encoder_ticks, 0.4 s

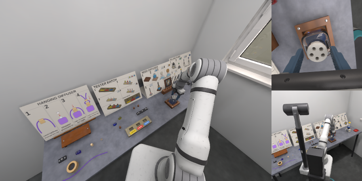R joints 6 44 90 -1 46 49, 652 -59 106, -1 -1 -100, -81 -58 1, 57. Torso joints 512. Base. Camera 3 169 766, 68 17 -71, 24 -97 0
2112,2552,3076,2042,2568,2607,57,512,0,0,2048

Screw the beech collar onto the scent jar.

2107,2533,3088,2042,2575,2600,57,512,0,0,2048
